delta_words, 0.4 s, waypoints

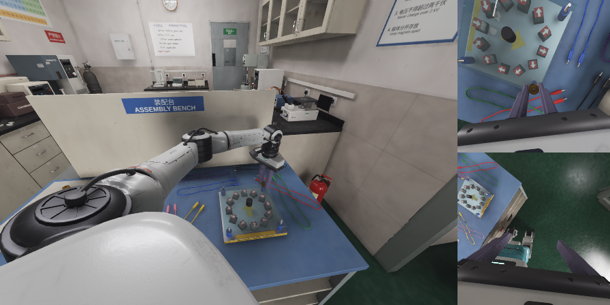R 311 50 -65, 0 100 0, 59 0 -81, 128. L 169 511 539, 0 100 0, -61 0 79, 27. Base. Head 54 32. Camera 575, 0 53 85, 100 0 0

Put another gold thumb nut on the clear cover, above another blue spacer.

R right 0 L up 5 tipaway 0 open 11 B500500500 E497500
